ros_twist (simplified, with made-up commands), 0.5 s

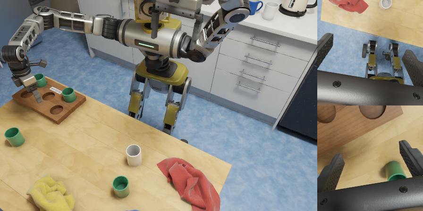R 473 -371 957, 0 1 -100, 37 93 0, 88. L 383 220 1322, 21 -2 -98, -9 -100 0, 110. Base. Camera 960 422 1691, -64 -27 -72, -40 92 1

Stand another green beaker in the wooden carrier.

right_twist: {linear: {x: 0.000, y: 0.000, z: 0.000}, angular: {x: 0.00, y: 0.00, z: 0.00}}
right_gripper: {position: 0.088}
left_twist: {linear: {x: 0.000, y: 0.000, z: 0.000}, angular: {x: 0.00, y: 0.00, z: 0.00}}
left_gripper: {position: 0.110}
cmd_vel: {linear: {x: 0.097, y: 0.000}, angular: {z: 0.000}}
